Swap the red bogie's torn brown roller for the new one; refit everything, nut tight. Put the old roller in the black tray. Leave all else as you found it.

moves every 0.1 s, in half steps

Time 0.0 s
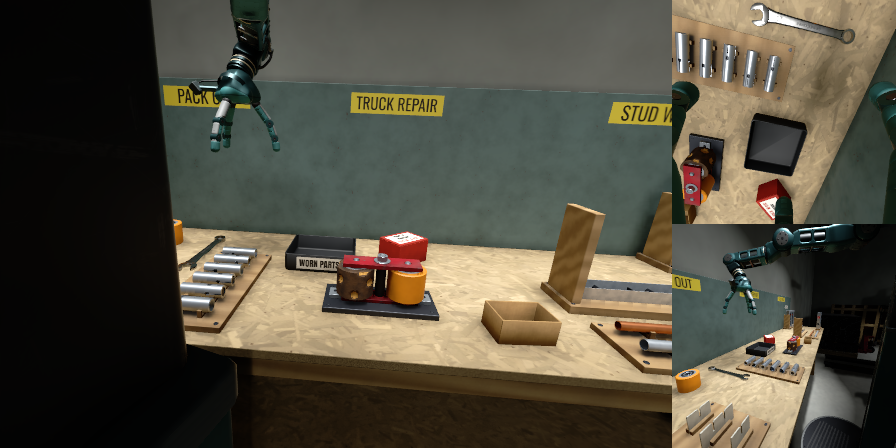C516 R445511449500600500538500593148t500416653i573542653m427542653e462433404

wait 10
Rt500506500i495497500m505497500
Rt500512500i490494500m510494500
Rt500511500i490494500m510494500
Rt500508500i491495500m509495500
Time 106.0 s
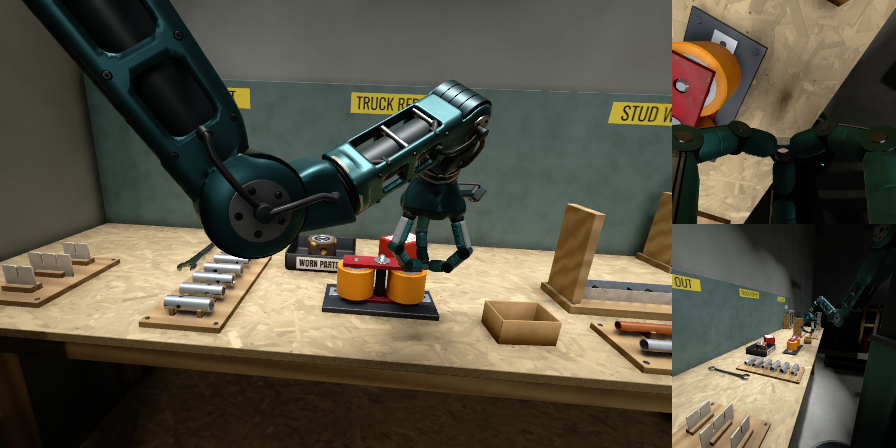C516 R537552371501600500494500400014t500484635i513507635m487508636e479516324

R478498552501436502500t500513491i481489484m519489484
R478500552500436500500t500515489i479488481m521487480
R477500550500434500500t500517487i477487478m523486477
R475500552501434502500t500518486i476486476m524486476
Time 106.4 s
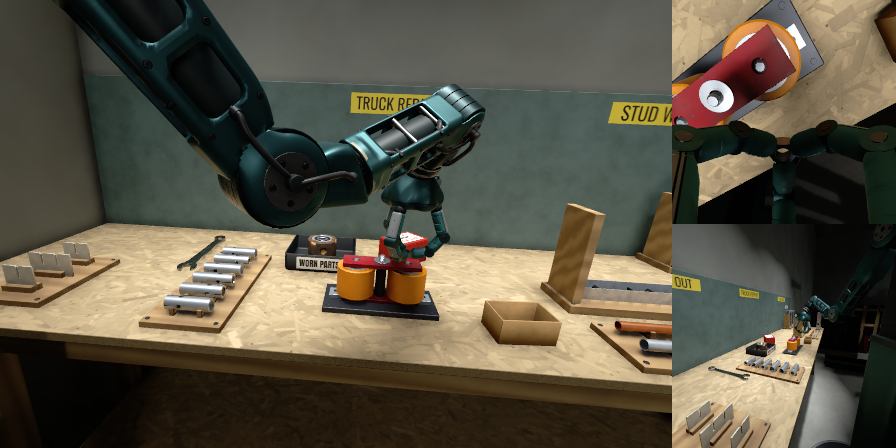C516 R532552382501600500541500409014t500484635i513507635m487508636e484511331

R477500550501436502500
R479500551500436500500
R478502549500440500500
R480506542500446500500
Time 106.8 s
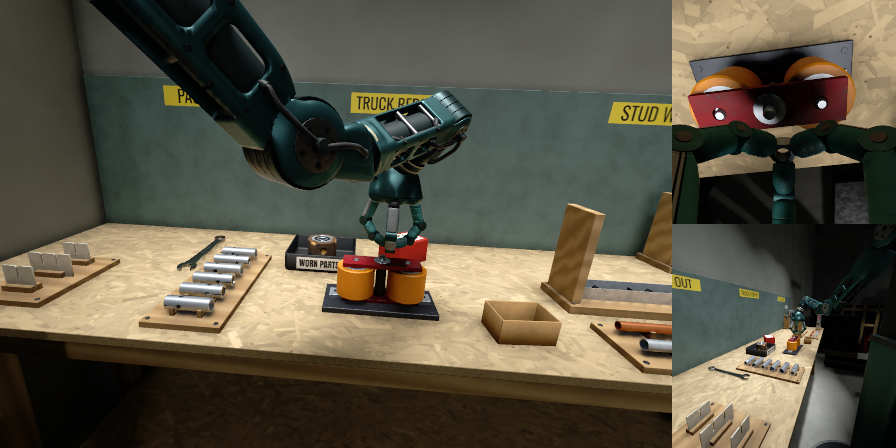C516 R527553392500600500577500436014t500484635i513507635m487508636e488504340

R486512530500460500500t500517487i478487478m523486478
R492516519500476500500t500513490i481489483m519488483
R496510508500488500500t500512492i482490485m518489485
R500502503
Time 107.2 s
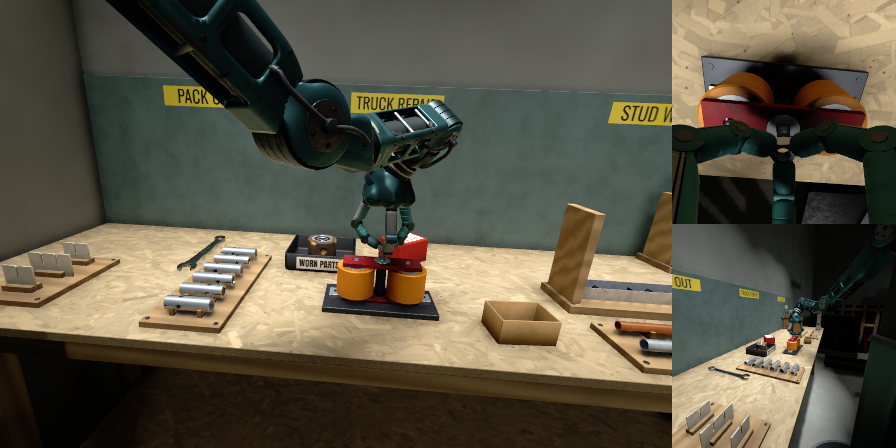C516 R525555396500600500586500450014t500484635i513507636m487508636e490499345

R500500500
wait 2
R500506500
R500514500
R500516500
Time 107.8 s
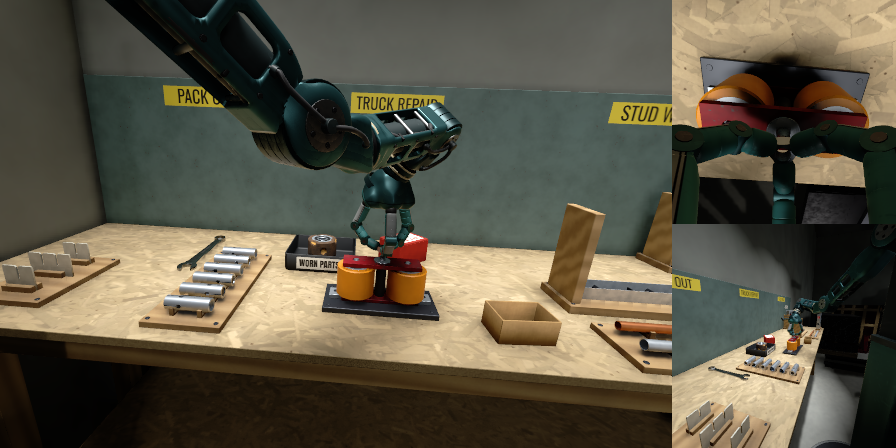C516 R525556396500600500586500450014t500484635i513507636m487508636e489499345

R500514500
R501508502
R500504500500504500500
R500500500500522500500t500513491i481489483m519488483
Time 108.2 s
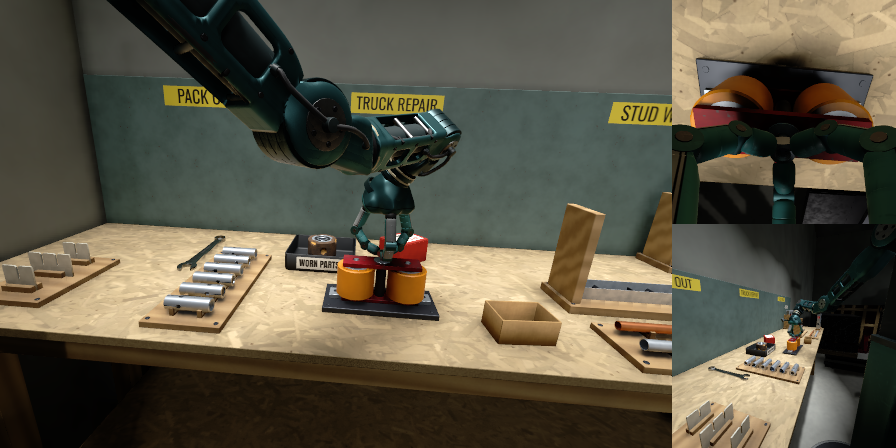C516 R526558396500600500586500450014t500484635i513507636m487508636e490499345

R500500500500544500500i482490484m519489484
R500502500500568500500m518489484
R500502500501584502500
R502502499503590500500t500514490i480489482m520488482
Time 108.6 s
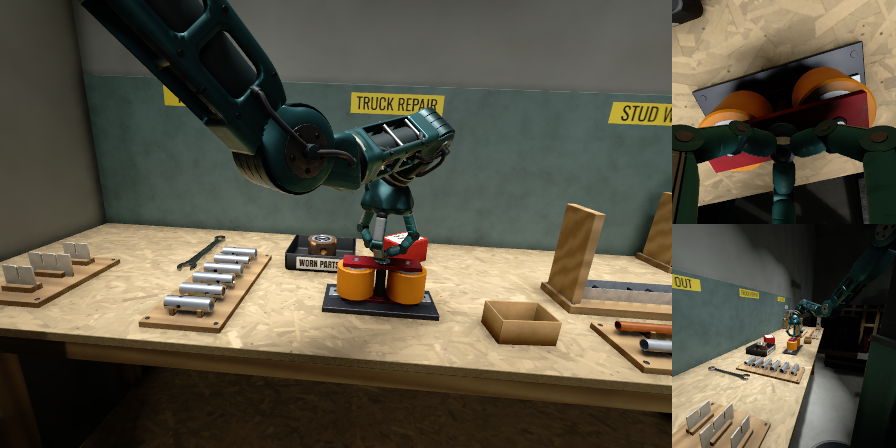C516 R525558396500600500562499422014t500484635i513507636m487508636e484507340

R503502500502590499500t500516488i478488479m522487479
R503502500500590500500t500518486i476486476m524485476
R503502500500588500500
R503500500502576499500
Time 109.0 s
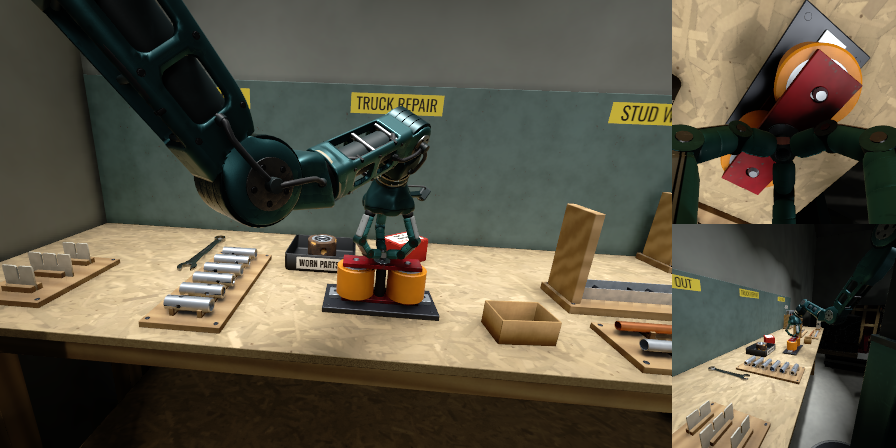C516 R525558396500600500501500400014t500484635i513507635m487508636e476514336

R503500500502560499500
R503496500500534500500t500517488i477487478m523486478
R503494500500512500500t500517487i477487477m523486477
Rt500518486i476486475m524485475
